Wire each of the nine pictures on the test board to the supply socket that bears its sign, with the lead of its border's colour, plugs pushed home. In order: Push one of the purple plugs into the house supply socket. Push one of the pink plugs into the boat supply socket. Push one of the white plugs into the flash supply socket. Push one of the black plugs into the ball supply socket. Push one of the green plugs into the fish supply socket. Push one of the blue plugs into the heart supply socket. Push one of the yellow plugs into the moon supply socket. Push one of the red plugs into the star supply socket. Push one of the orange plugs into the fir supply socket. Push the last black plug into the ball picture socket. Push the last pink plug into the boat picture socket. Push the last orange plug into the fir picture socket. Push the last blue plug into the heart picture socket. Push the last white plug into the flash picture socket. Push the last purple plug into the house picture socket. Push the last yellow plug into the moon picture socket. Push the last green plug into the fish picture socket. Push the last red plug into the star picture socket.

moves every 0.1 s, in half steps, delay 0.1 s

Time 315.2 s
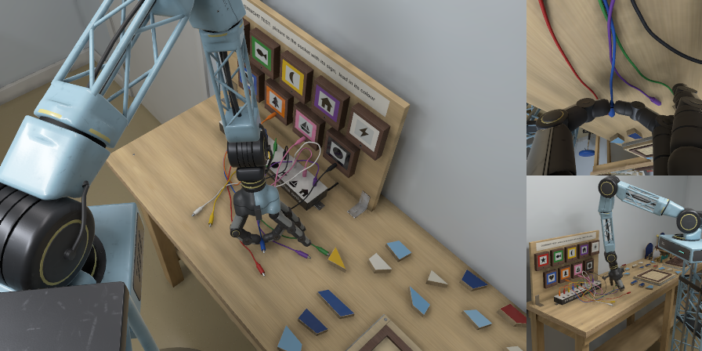C553 R501772410512594467599491512004t500482658i530602674m500509661r470609669e470594444

R485434477501480502500r500495503
R474422464502468503500r500494503
R466416470504456502500i500498500r500495503
R461416485502446503500t500512493i500498501m500481488r500495502
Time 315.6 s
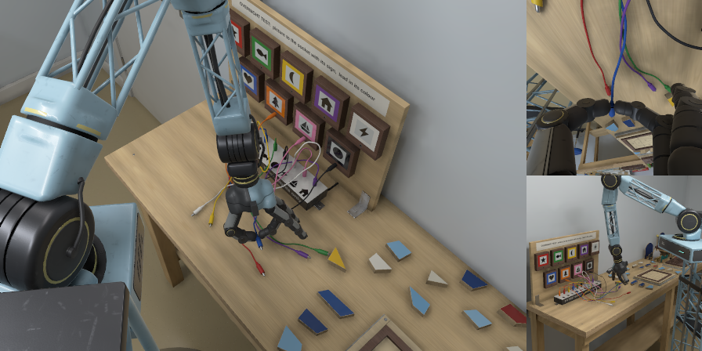C553 R496755405518595474593492537004t500482658i530600674m500509661r470602673e459580442

R462422515501440502500t500514492i500497501m500478485r500496502
R467428551500438500500t500516490i500496502m500475482r500497501
R472440581499438498500t500518489m500473480r500496502
R476452602495438496500t500520487i500497501m500471477
